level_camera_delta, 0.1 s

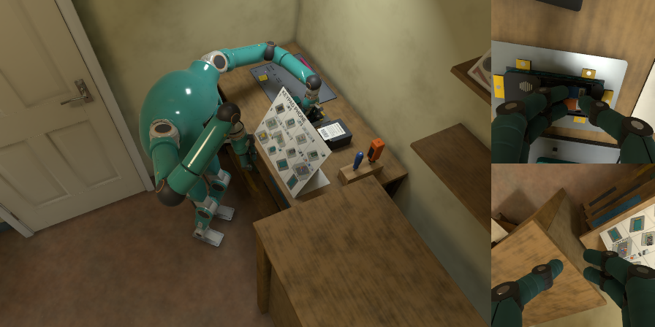R -16 1039 741, 25 97 -7, 13 4 99, 22, tips 0 -20 145, 12 19 146, -12 19 147. L 279 1416 1290, 0 100 0, -85 1 -53, 11, tips 0 15 145, 12 -13 146, -12 -13 146. Base. Camera 2275, -2 82 58, 100 3 0

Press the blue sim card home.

R500500500500500500501t500500500i500499500m500500500 L499493501500500500501t500500500i500500500m500500500
